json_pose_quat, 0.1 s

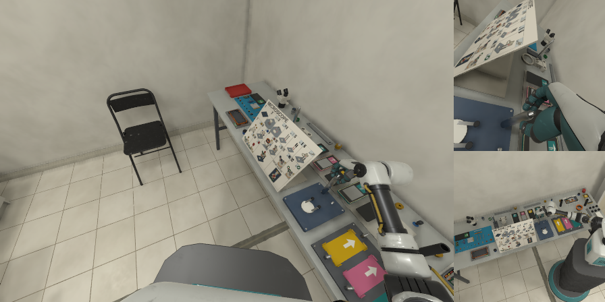R 492 -433 164, 0 -1 -100, 99 14 -1, 19, tips 15 30 124, 25 64 125, 6 65 126, -10 43 56, -22 42 51. Base. Camera 68 2 783, 65 7 -76, 10 -99 0
{"arm": {"position": [0.492, -0.433, 0.164], "rotation": [0.001, 0.655, 0.756, -0.004], "gripper": 0.019, "thumb": [0.015, 0.030, 0.124], "index": [0.025, 0.064, 0.125], "middle": [0.006, 0.065, 0.126], "ring": [-0.010, 0.043, 0.056], "little": [-0.022, 0.042, 0.051]}, "base": [0.000, 0.000, 0.000]}

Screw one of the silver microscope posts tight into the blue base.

{"arm": {"position": [0.493, -0.433, 0.165], "rotation": [-0.002, 0.480, 0.877, 0.000], "index": [0.024, 0.064, 0.126]}}
